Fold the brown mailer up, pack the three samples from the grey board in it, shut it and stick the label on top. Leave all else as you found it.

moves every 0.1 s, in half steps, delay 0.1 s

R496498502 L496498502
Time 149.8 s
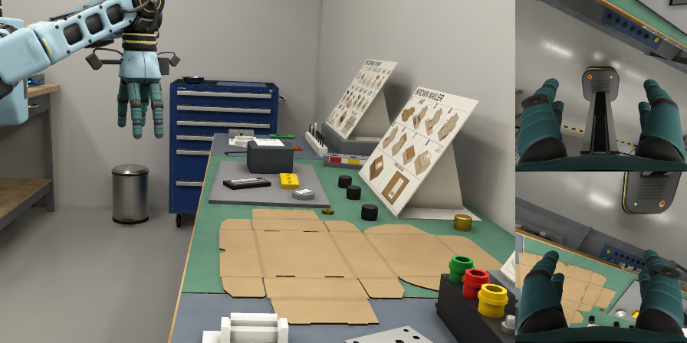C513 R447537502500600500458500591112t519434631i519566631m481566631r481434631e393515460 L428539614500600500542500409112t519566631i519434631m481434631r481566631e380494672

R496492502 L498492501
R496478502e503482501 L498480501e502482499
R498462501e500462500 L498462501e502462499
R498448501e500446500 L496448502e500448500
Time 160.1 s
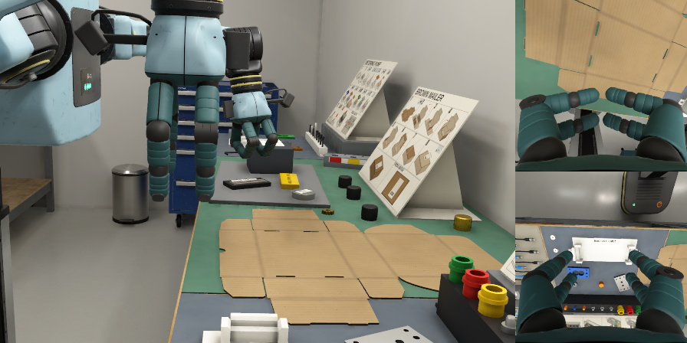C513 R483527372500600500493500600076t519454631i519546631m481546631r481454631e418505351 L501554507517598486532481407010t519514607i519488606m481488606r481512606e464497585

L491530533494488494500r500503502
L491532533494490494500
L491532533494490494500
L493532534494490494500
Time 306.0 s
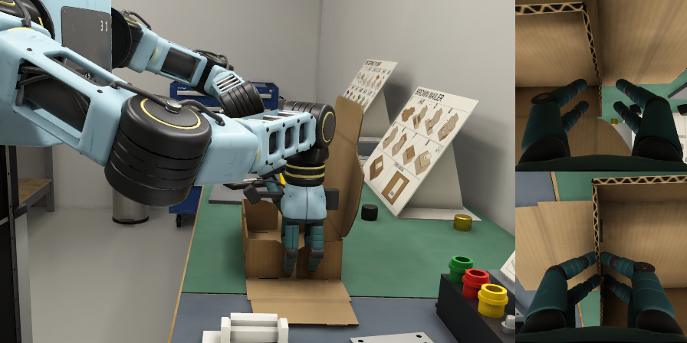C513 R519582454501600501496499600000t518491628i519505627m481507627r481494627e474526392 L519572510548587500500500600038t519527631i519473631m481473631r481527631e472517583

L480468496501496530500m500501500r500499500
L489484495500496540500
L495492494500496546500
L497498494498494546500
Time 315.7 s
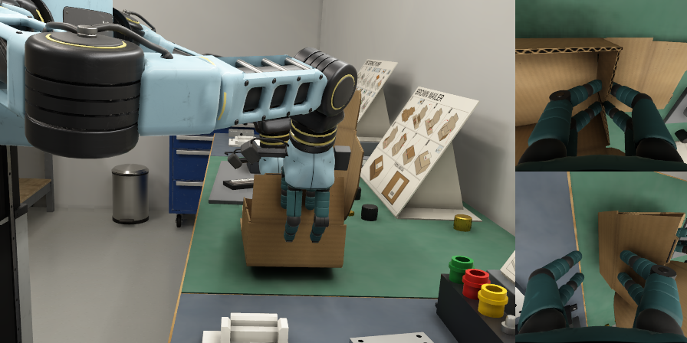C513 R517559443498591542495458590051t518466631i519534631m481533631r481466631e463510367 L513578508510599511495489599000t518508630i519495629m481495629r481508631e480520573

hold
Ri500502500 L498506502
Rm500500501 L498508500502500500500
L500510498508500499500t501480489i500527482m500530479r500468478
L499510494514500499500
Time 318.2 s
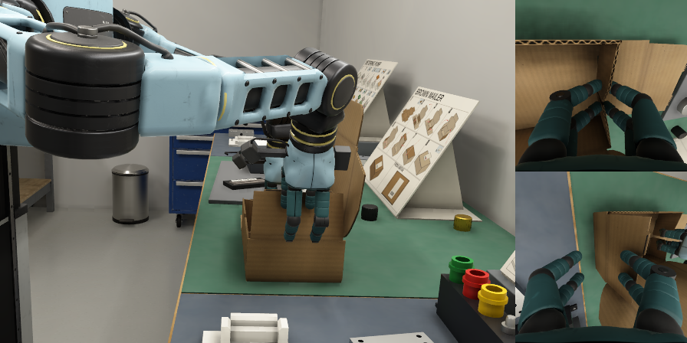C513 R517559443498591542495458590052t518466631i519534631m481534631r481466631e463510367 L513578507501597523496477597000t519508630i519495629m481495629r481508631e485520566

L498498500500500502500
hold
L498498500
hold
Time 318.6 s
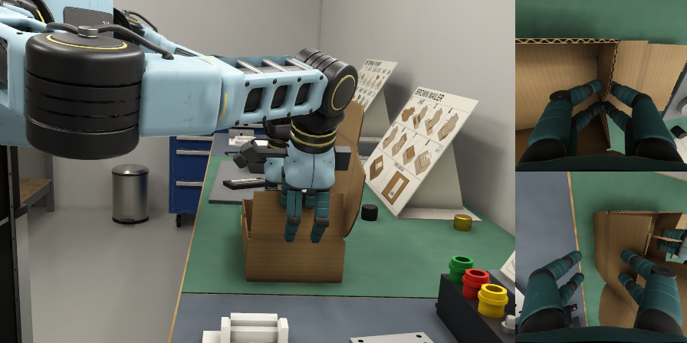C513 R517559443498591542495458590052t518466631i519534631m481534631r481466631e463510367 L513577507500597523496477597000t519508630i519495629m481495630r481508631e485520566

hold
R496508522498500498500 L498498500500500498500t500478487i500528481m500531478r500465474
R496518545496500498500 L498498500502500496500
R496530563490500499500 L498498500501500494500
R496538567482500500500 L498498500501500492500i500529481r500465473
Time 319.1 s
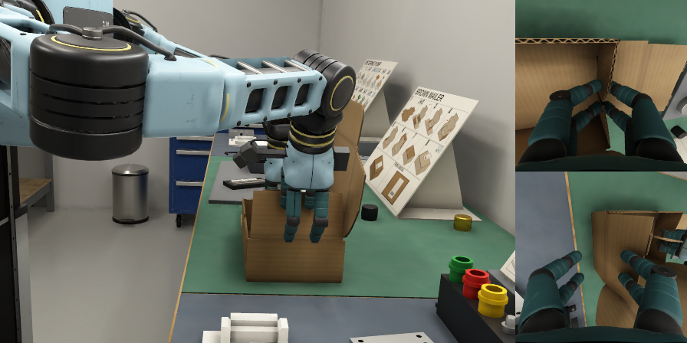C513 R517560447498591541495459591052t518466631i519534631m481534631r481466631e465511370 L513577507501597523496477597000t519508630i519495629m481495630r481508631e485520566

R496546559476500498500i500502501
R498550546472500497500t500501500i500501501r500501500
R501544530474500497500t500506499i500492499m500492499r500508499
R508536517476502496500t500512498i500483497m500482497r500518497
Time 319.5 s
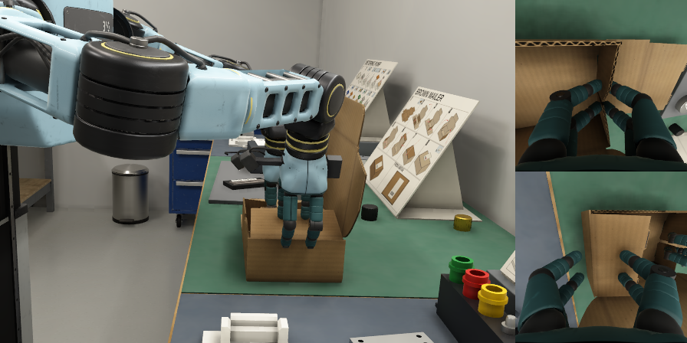C513 R517567456498595530495470595050t518467631i519533631m481534631r481466631e472512379 L513577507504597523495477597000t519508630i519495629m481495630r481508631e485520566

R515532507478502498500t500520495i500471491m500471492r500529491
R518536502478500498500t500520494i500470489m500471490r500529489
R520540502478500498500t500508498i500490497m500489497r500514496
R518544504480500498500t500499501i500503502m500502501r500502500
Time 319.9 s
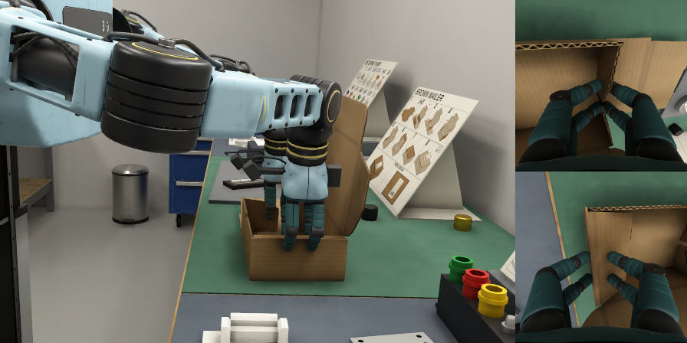C513 R519572456499598517495483598013t518483627i519511626m481513627r481485627e476512385 L513577507504597523495477597000t519508630i519495629m481495630r481508631e485520566

R516542502i500505502r500497502
R512536497496500500500t500496502i500506504m500505503r500495503
R507520489506500501500t500504500i500494500m500494500r500506500
R501510486514500501500t500512497i500482494m500482494r500518494
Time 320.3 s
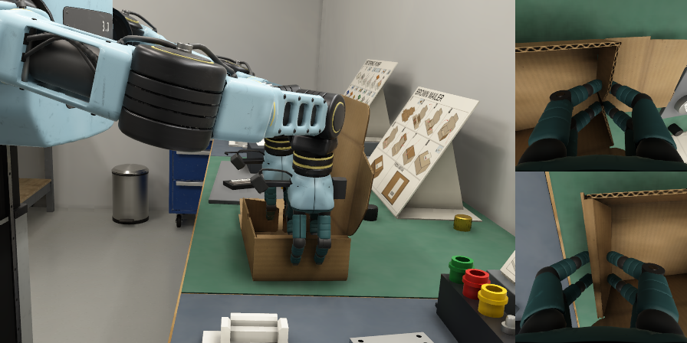C513 R521578457500599510495490599021t518479629i519516628m481517628r481481629e478513389 L513577507504597523495477597000t519508630i519495629m481495630r481508631e485520566

R498502484518500500500t500520492i500471485m500471485r500530486
R499500486520500500500t500519491i500474484m500472484r500529484
R499498488520500500500t500515493i500480487m500478487r500525486
R499500486520500500500
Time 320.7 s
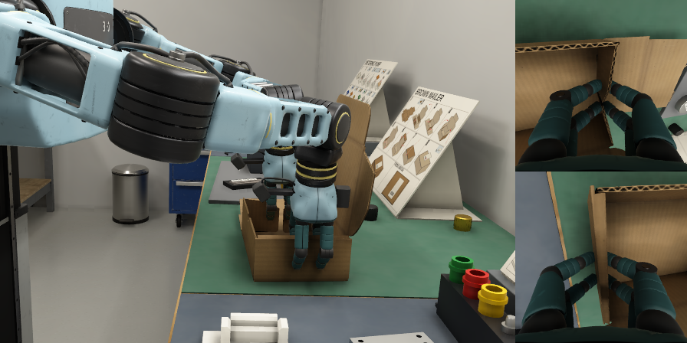C513 R522579454499598519495481598004t518487627i519506626m481508627r481489627e475515384 L513577507504597523495477597000t519508630i519495629m481495630r481508631e485520566

R499500488520500500500i500479486m500477486
R497500490518500500500
R497502494516500500500t500513494m500476485 Lt500477486i500528481r500464472
R498502498514500501500
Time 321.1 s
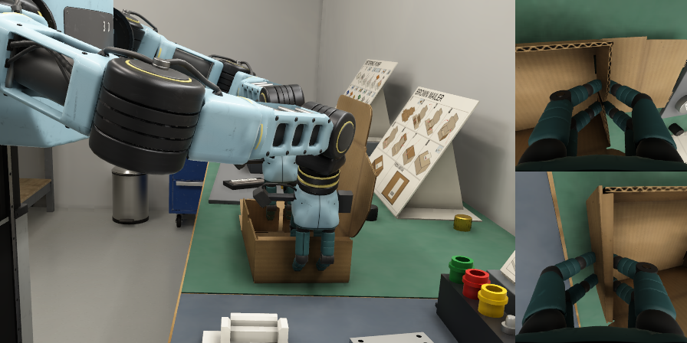C513 R522579453499596529495471596004t518487627i519507627m481509628r481489627e472516380 L513577507504597523495477597000t519508630i519495629m481495630r481508631e485520566

R498504500
hold
Rt500512495i500477485m500475484r500522487
hold
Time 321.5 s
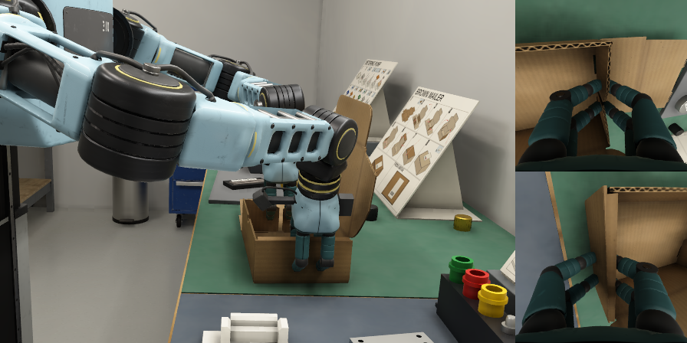C513 R522579453499594533495467594004t518488627i519508627m481510628r481490627e471517379 L513577507504597523495477597000t519507630i519495629m481495630r481508631e485520566

hold
Rt500507498i500484490m500482490r500515493 Lt500488494i500515492m500517491r500479488
R498502500t500502500i500489494m500488493r500509496 Lt499500500i500501500m500501500r500501500
R498500500t500500502i500493497m500492496r500505499 Lt500502500i500498500m500498500r500502500
R498500500500500500500t500498502i500496498m500495497r500502500 Lt500504500i500496500m500496500r500504500
Rt500497502i500498499m500496498r500500501 L498498500t500510500i500489500m500488500r500510499
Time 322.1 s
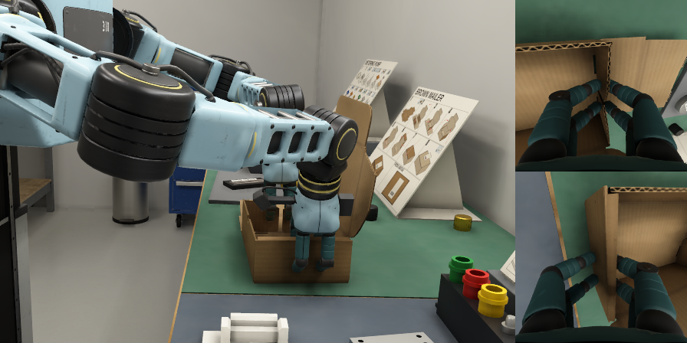C513 R522579453499594533495467594007t518486629i519509628m481511628r481489627e471517379 L513577507504597523495477597002t519511631i519492630m481493630r481511632e485520566

R500500500498500500500t500496501i500500499m500499499r500497501 L498494500t500517500i500481501m500480501r500517499
Rt500496501i500502500m500501500r500495502 L498472500t500512501i500485501m500484501r500513500
Ri500505502m500503502 L498444500t500506500m500491500r500507500
Rt501500500i500502501m500501500r500499500 L498410500m500497500
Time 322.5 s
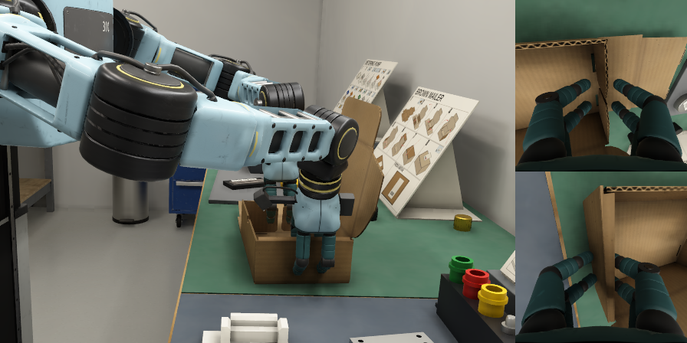C513 R522579453499595533495467594014t518481630i519512628m481513629r481484629e471517379 L513574507504597523495477597033t519525631i519476631m481476631r481525631e485519566

Rt500504499i500496499m500494498r500506498 L498388498498500500500t500494500i500506500m500506500r500494500e514446503
Rt500506498i500492497m500490496r500509497 L495394486490502501500t500497500i500502500m500502500r500498500e514438503
Rt500506498i500491497m500490496r500509497 L493416473482502502500t500495499i500508498m500508498r500491498e509444509
Rt500507498i500492497m500490497r500510497 L487452453468504503500t500495500i500505500m500505500r500495500e501466512
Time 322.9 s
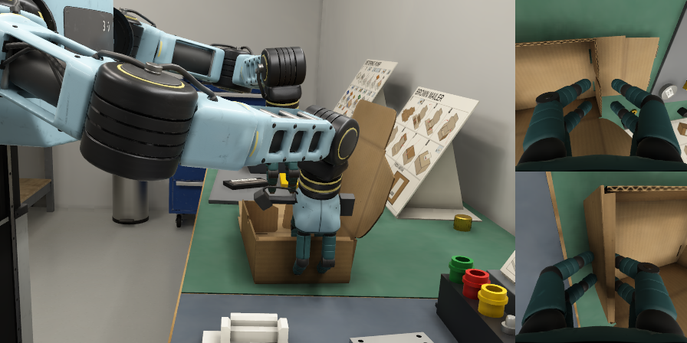C513 R522579453498595532495467594009t519484629i519509628m481511628r481487628e471517379 L513559506505598521496480598027t519521631i519478631m481478631r481522631e486513567

Rt500504500i500496500m500495499r500506499 L484482435458504502500e497496506
Rt500502500i500500501m500498500r500502500 L480502416452506503500t500496501i500503501m500503501r500497501
Rt500500501i500501501m500499500r500500501 L476512398450506503500t500498500i500501500r500498500
Rt500499501i500502501m500501501r500499501 L475516384448506503500t500495498i500508497m500508497r500492497e500550478
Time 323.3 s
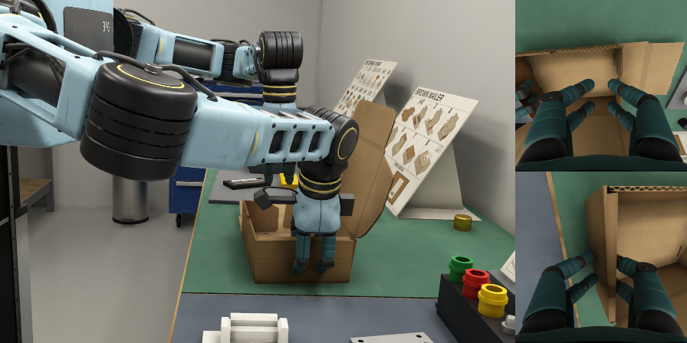C513 R522579453499595532495468594009t519485630i519510629m481511629r481487629e471517379 L510556493503600496499504600016t519516631i519484631m481484631r481516631e486511568

Rt500498501i500503501m500502501r500498501 L474518376446506503500t500498500i500502500m500502500r500497500
Ri500503501m500502501r500497501 L476520376446506503500t500496499i500506498m500506498r500494498
Ri500503501m500501500 L478518382446504503500t500492497i500511496m500511496r500489496
Rt500499500m500501500r500497500 L484516395446504503500t500499500i500501500m500502500r500498500
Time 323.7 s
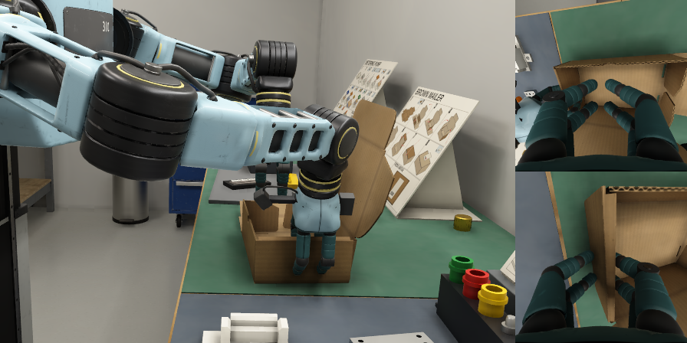C513 R522579453499595532495467594014t519483631i519513630m481515631r481485630e471517379 L507559475501596472501528596007t519512630i519489629m481489630r481511630e487517564

Rt500499500r500498500 L485514409446506503500t500504501i500496502m500495502r500505502
Rt500499500i500501500r500498500 L493514424446506501500t500505502i500493503
L496514438448504501500
Rm500499500 L500522458460502502500r500502501
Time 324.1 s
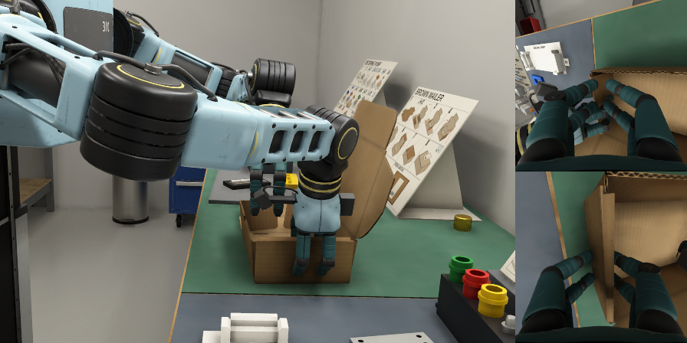C513 R522579453499595533495467594018t519482631i519515631m481517631r481483630e471517379 L505561459498582443503557582010t519513631i519487630m481487631r481513631e484527563

L499526474472502501500
Rm500499500 L499524486
hold
hold
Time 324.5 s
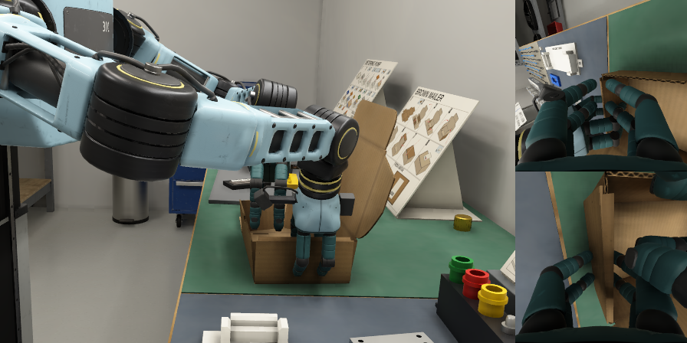C513 R522579453499595533495467594018t519481631i519516631m481517631r481482630e471517379 L505564456497575434504566575011t519514631i519486631m481486631r481514631e481531563

hold
Rt500499500
hold
R504500498500496500500 L504502498500498500500
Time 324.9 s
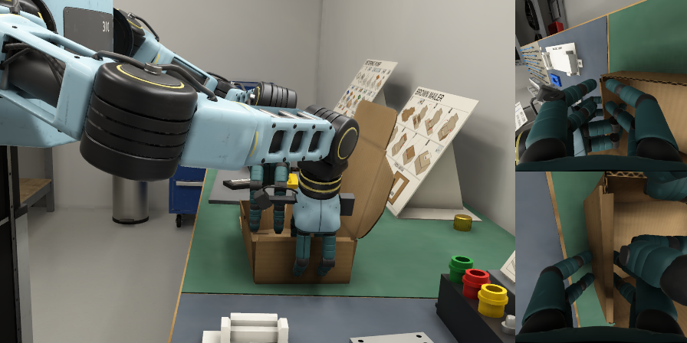C513 R522579453499595533495467594019t519481631i519516631m481517631r481482630e471517379 L505565455497575433504567574011t519514631i519486631m481486631r481514631e481532563

R516502494500490500500t500501500i500499500m500498499 L511508493500492500500
R519504492500488500500t500502500i500497500m500496499r500502500 L515516490500490500500
Ri500497499 L513524493500490500500
R508502497t500505498i500492497m500491497r500508498 L508528497
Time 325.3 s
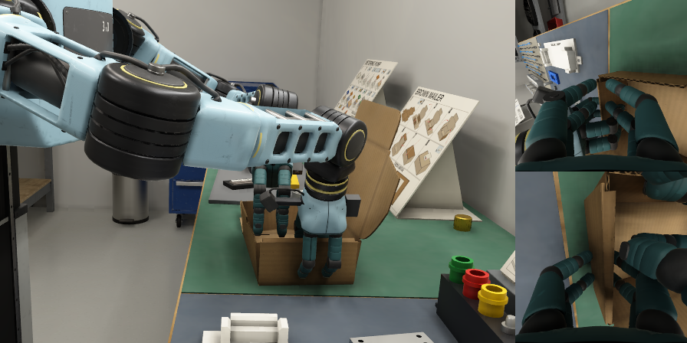C513 R525580452496595532490467594017t519482631i519515631m481516631r481483630e472517381 L507567454500575433501567575011t519513631i519486631m481486631r481514631e481533562

Rt500509496i500486494m500486494r500513495 L502526500
Rt500511496i500483493m500483493r500516493 L498524502
Ri500487495m500487495 L496522504
Rt500509497m500488495r500514494 L496522504t500501501
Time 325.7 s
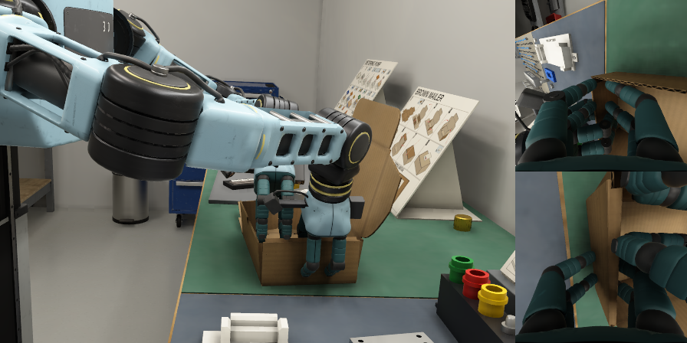C513 R525580452496595532490468594006t519486629i519508628m481510629r481488629e472517381 L508570454501574433500567574011t519513631i519486631m481485631r481514631e480534562

R498498500 L496526504m500502500
L496530502m500504500
L496532502m500508499
Rt500505499i500496498m500494498r500507498 L494530503i500502500m500513498
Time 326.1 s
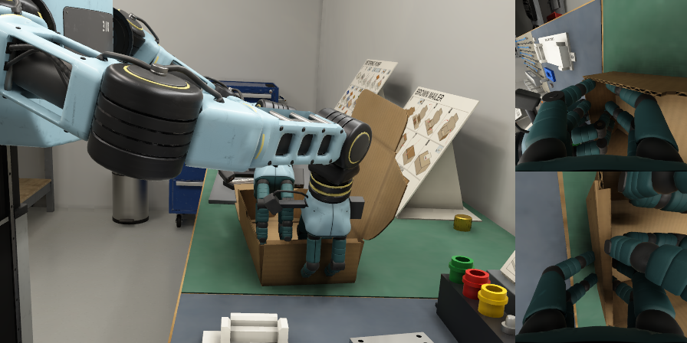C513 R525580452496595532490468594005t519486629i519507628m481509629r481488629e472517381 L508572455502573432500568573013t519514632i519485631m481475633r481514631e479535563

Rt500501500i500501500m500501500r500500499 L494526503m500518497
Rt500498500i500503501m500503501r500498500 Lm500524496
Rt500497499i500505500m500505500r500496499 Li500502500m500529494
Rt500492500i500514502m500512501r500491501 Lt500500499m500533492
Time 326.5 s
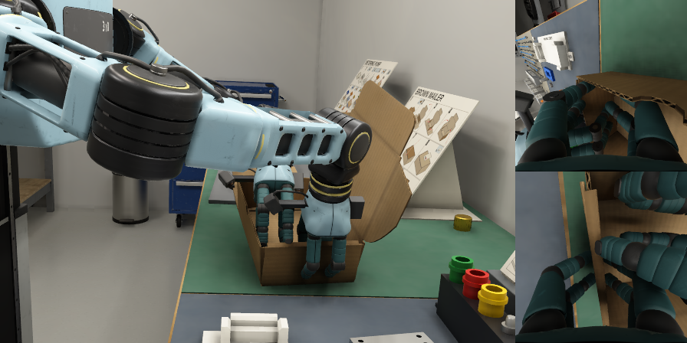C513 R525580452496595532490468594010t519483630i519509629m481512629r481485630e472517381 L509573455502573431500569573013t519514632i519485631m481468634r481514631e478535564

Rt500490501i500518502m500514501r500489501 Li500502499m500536490
Ri500516502m500514501r500492501 Li500502499m500539488
Rt500498501i500507501m500511501 Li500502499m500541486
Lm500543484
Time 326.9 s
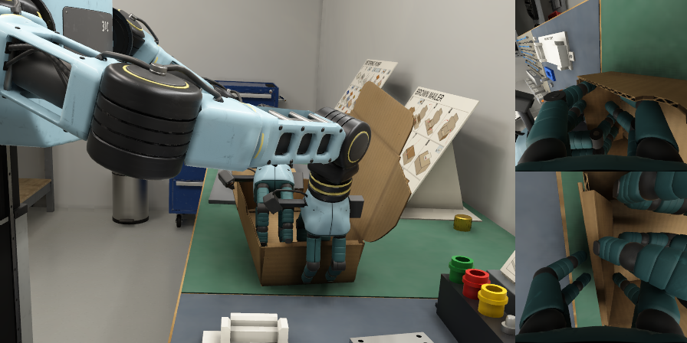C513 R525580452497595532490467594036t519473631i519525631m481527631r481476630e472517381 L508573455502572431500569572011t519514631i519487631m481469634r481514631e478535564

Lm500545482
Ri500499500m500498500r500499501 L494508499m500547480
R500498500m500495500 L496490496m500548478
L495474492i500499501m500548477e519482488
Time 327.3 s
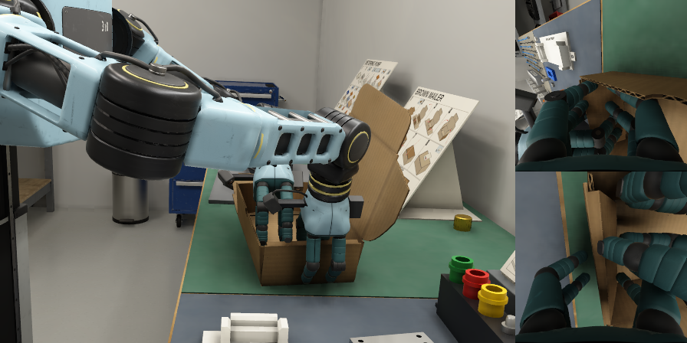C513 R525580452497595532490467594036t519474631i519527631m481529631r481474631e472517381 L508571455502572431500569572009t519514631i519489630m481478633r481514631e478535564

Ri500498500m500496500 L497466492i500498501m500543477
Ri500499500m500496500 L499464494
Rm500495500 L500460496t500499500m500522484
L498460496i500499500m500498501
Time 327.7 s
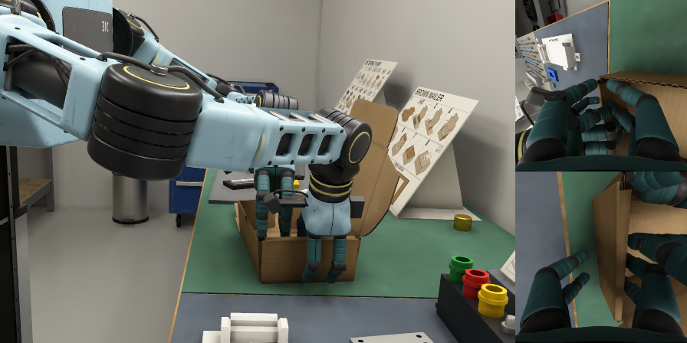C513 R525580452496595532490467594036t519474631i519526631m481528631r481474631e472517381 L508567454501574433500567574011t519515631i519487631m481511618r481519632e480533562

Rm500496499 L496472498m500483510
Rm500496499 Lm500480511
Lm500480510
Lm500486506
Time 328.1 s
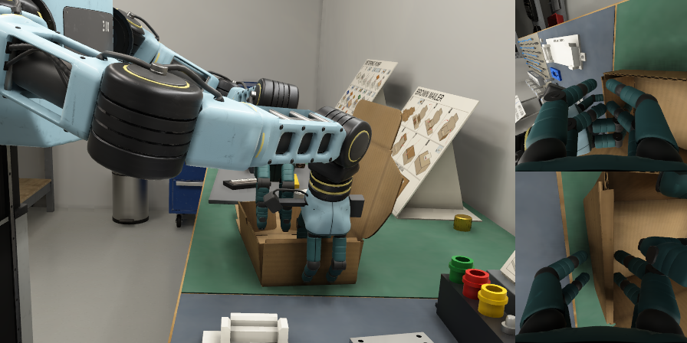C513 R525580452497595532490467594035t519474631i519526631m481525631r481474631e472517381 L508563453501575433500567575011t519514631i519486631m481495627r481515631e482531562

Lm500491504
R500500500t500505500i500495500m500499500r500506500 L500500500
R508500495500494500500m500501500 L506512495500494500500
R517500492500488500500t500505500i500495500r500506500 L513524491500490500500m500499500
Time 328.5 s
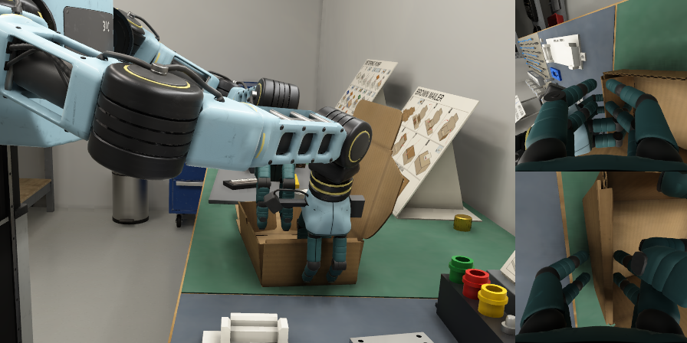C513 R525580452497595532490467594031t519477631i519524631m481525631r481477631e472517381 L508563453501575433500567575011t519514631i519486631m481487631r481514631e482531562

R517500492500488500500t500501499i500498499m500497499r500502499 L515536490500488500500
Rt500504498i500491497m500490498r500508497 L511536493
Rt500509496i500484494m500483495r500514494 L504532498
Rt500512496i500481493m500482494r500517493 L498528502
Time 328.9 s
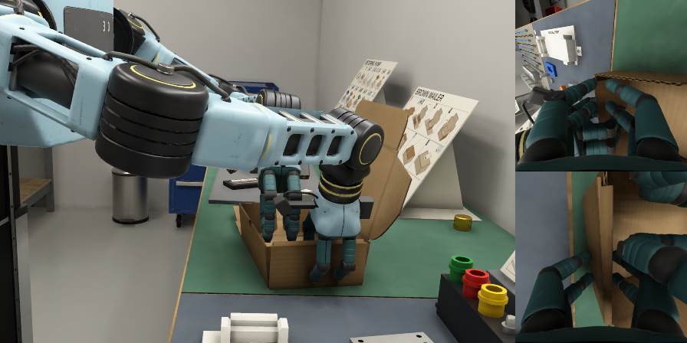C513 R528580451494594532485467593019t519482629i519517630m481518630r481484629e473517383 L511568452504575434495567574011t519514631i519486631m481486631r481514631e481533560

Rt500509497i500487495m500487495r500513495 L496522504
Rt500509497i500491497m500489496r500512496 L496522504
Rt500509497i500495499m500491497 L496526504
Rr500509497 L496530502m500506499
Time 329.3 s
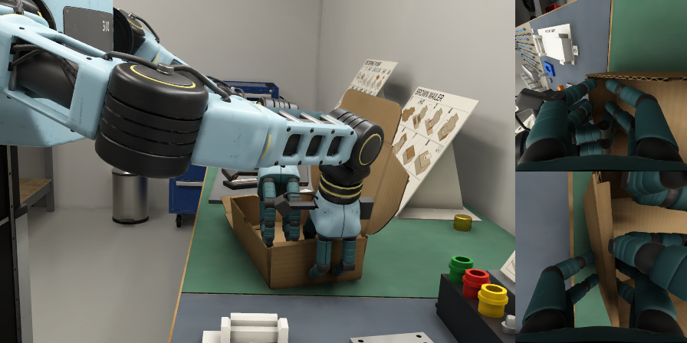C513 R528580451495595532484468593007t518486628i519508627m481512628r481490628e473517383 L511570453505574433496567574011t519514631i519486631m481480632r481514631e480534561

R498498500m500490497 L496532502m500510498
Rt500507498i500497499m500493497r500507497 L494532503m500515497
Rt500503499i500499500m500498499r500502499 Lm500521496
Rt500499500i500502500m500501500r500499500 Lm500526495
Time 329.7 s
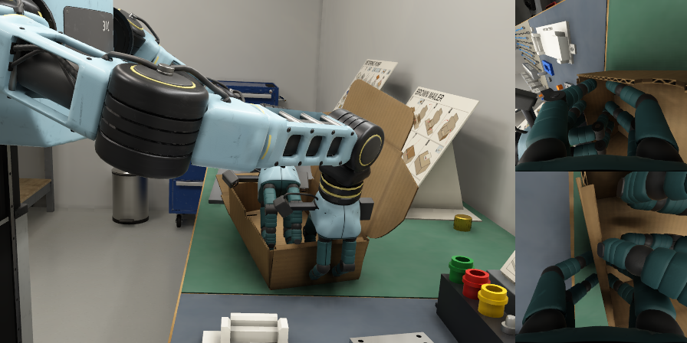C513 R528580450495595532484468593006t518485629i519508627m481512628r481491628e473517383 L511573453506573432496568573011t519514631i519486631m481468634r481514631e479535561

Rt500497500i500504500m500503500r500497500 Lm500531493
Rt500496500i500506500m500505500r500495500 Lm500535491
Rt500492500i500513502m500510501r500488501 Lm500538489
Rt500491501i500516503m500511502r500488502 Lm500541488
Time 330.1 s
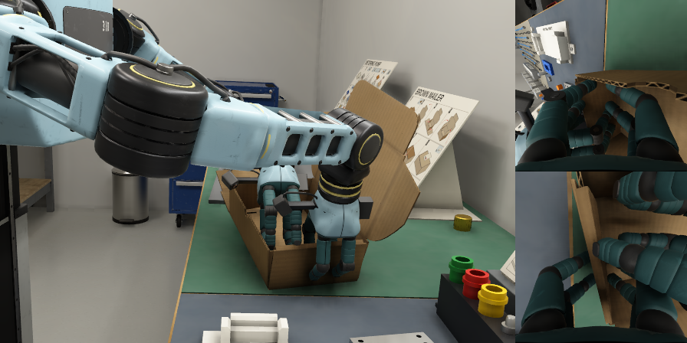C513 R528580451495595532484467593019t518480630i519515628m481519629r481484629e473517383 L511573453506572431496569572011t519514631i519486631m481468634r481514631e479536562

Rt500495501i500512503m500511502 L494518501m500543485
Ri500506502m500508502 Lm500545483
Ri500501501m500505501 Lm500546481
R500500500 L494518501m500548479
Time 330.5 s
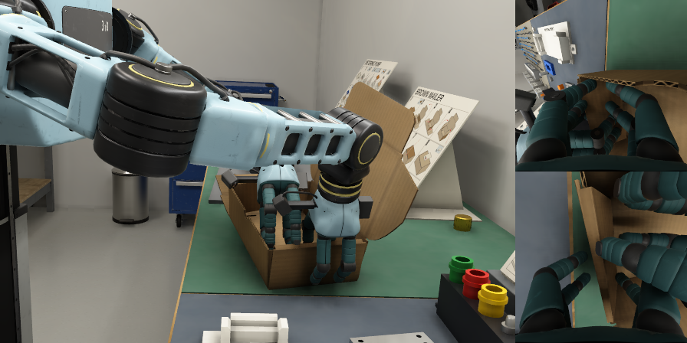C513 R528580451495595532485467593035t518474630i519526631m481530631r481476631e473517383 L511573453506572431496570572011t519514631i519486631m481472634r481514631e479535562

R500498500m500500501 L496502496m500548478
Rm500496500 L495484494m500547477
Rt500500501 L497472492m500545476
Rm500494499 L499468494
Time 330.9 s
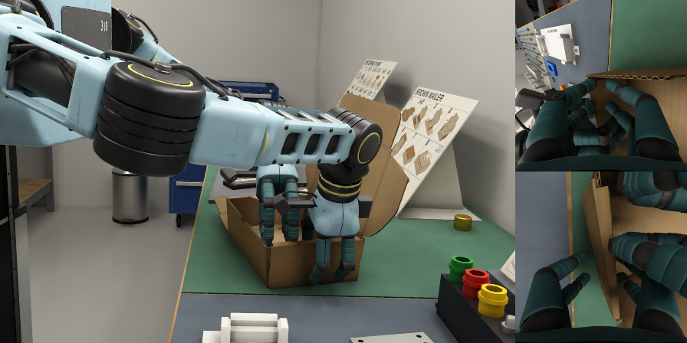C513 R527580451495595532485467593036t518475631i519526631m481531632r481475631e474517383 L510570452506572431497569572011t519514631i519486631m481490630r481514631e479535561

R502500498 L501464494
Rm500495499 L500458496m500508494
Rm500495499 L496464496m500486509
L496478498m500481511
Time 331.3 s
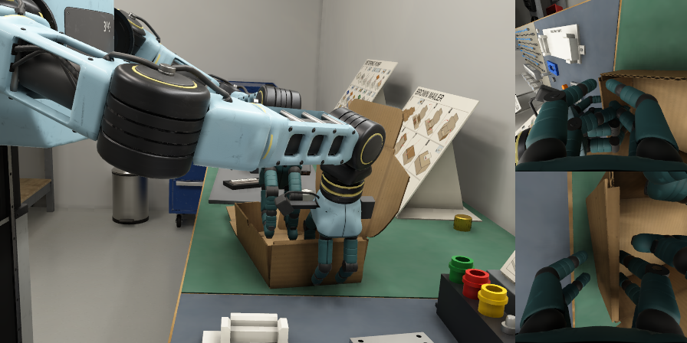C513 R528580451495594532485467593035t518475631i519526631m481527631r481475631e473517383 L511564452505574433495567574011t519514631i519486631m481513617r481520633e482533560

Rm500496499 Lm500482510
Lm500483508
hold
hold
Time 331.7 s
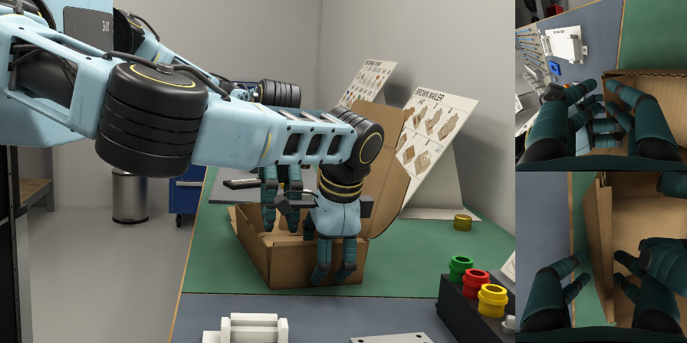C513 R528580451495594532485467593035t518475631i519526631m481525631r481475631e473517383 L511563451504575433495567574011t519514631i519486631m481490630r481514631e483532559

R502500500498496498500t500502500i500498500m500499500r500502500 L496498502
R508500497496492498500t500505498i500493498m500494499r500506499 L496496504
R512500497494488499500t500513496i500481494m500482495r500518495 L497494506
R512500497494488499500t500514495i500478492m500478493r500521493 L497494506
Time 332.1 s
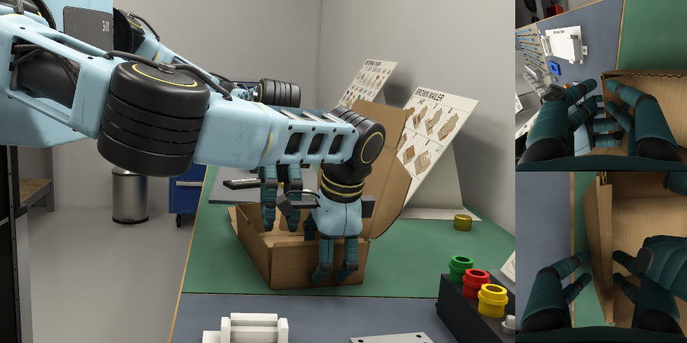C513 R529580450494595531481469593023t518480630i519519630m481520630r481482630e474517384 L511562452504575434495567574011t519514631i519486631m481487631r481514631e482532560

R510498499t500518493i500474488m500473488r500526488 L498494504
Rt500516493i500477487m500476487r500524486 Le502494504
Ri500481490r500521488
R498498500t500512494
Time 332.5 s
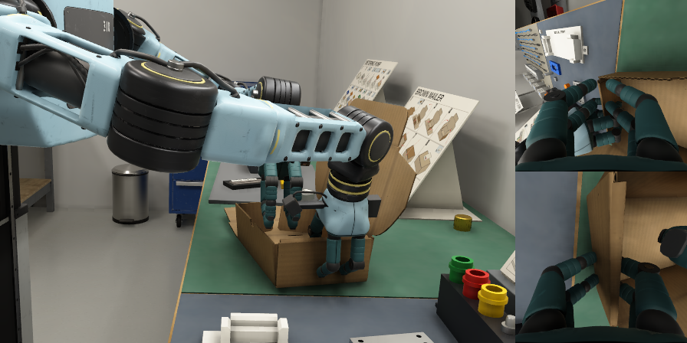C513 R530580450493596528478471593005t518488627i519509627m481511627r481490627e475516386 L511561452504574433495567574011t519514631i519486631m481487631r481514631e483531560

hold
Ri500481489
hold
L496500500
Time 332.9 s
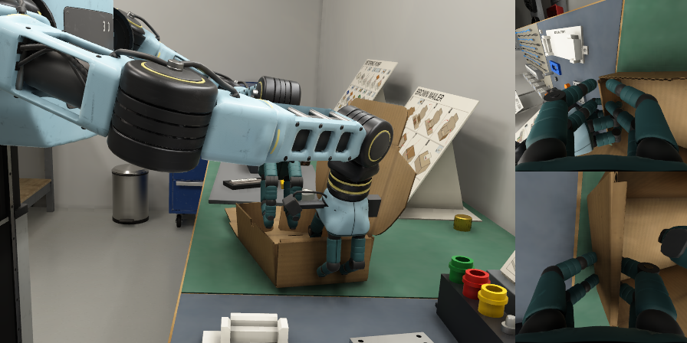C513 R530580450494596528478471593005t518488627i519509627m481511627r481490627e475516386 L511562452504575433495567574011t519514631i519486631m481487631r481514631e483531560

R490498501500504500500 L492502503500502500500
R482498504500508500500 L487502507500506500500
R476500504500512500500 L483504510500508500500
R474500505502514500500 L481504510500510500500
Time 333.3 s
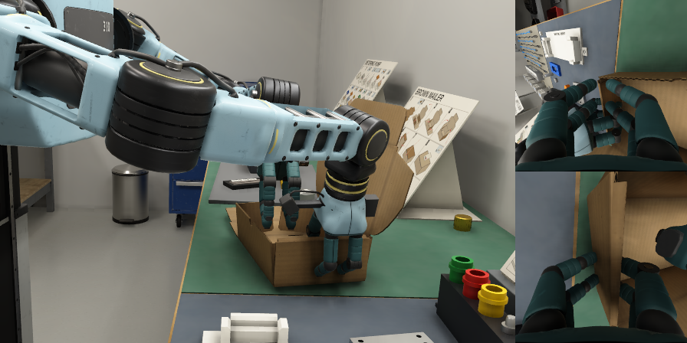C513 R529580450494596528480471594005t518488627i519509627m481511627r481490627e475516385 L510562453503575433497567574011t519514631i519486631m481487631r481514631e482531561

R474500505502516500500 L481504510500510500500
R474500505502516500500 L481504510500512500500
R474500505500516500500 L481504510500512500500
R474498505500516500500 L481504510500512500500
